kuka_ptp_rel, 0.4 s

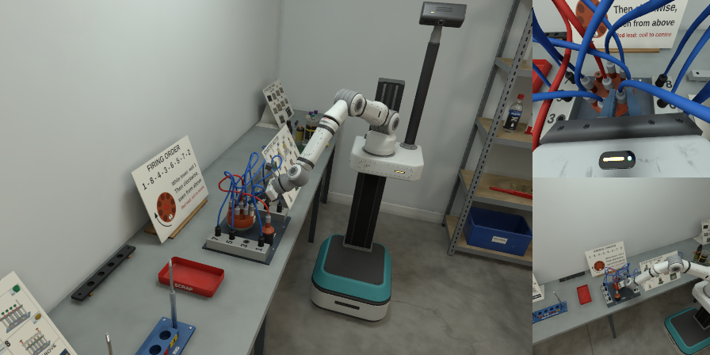R joints 26 62 73 100 -41 -61, 674 -465 936, 11 -78 -61, -99 -14 0, 17. Torso joints 590. Base. Camera 1935 -61 1716, -86 -24 -45, -30 95 6

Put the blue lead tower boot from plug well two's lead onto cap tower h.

PTP_REL {A1 0.21, A2 2.61, A3 -1.82, A4 -0.83, A5 0.28, A6 0.93}
GRIP(0.3)
